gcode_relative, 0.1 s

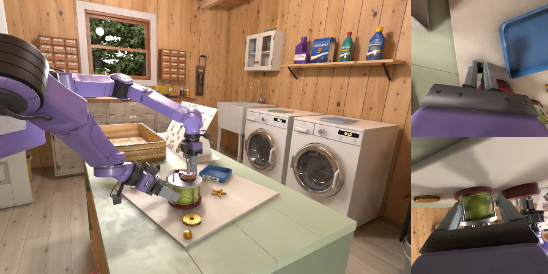R 492 203 52, 66 50 -56, -60 80 0, 80. L 525 471 28, 0 0 -100, 65 -76 0, 15. Base. Camera 651 -466 394, -7 97 -23, 100 8 4

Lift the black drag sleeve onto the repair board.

T1 G91 G1 X0.0 Y0.0 Z0.0 A0.0 B0.0 C0.0 S70.6
T2 G91 G1 X0.0 Y0.0 Z0.0 A0.0 B0.0 C0.0 S27.0
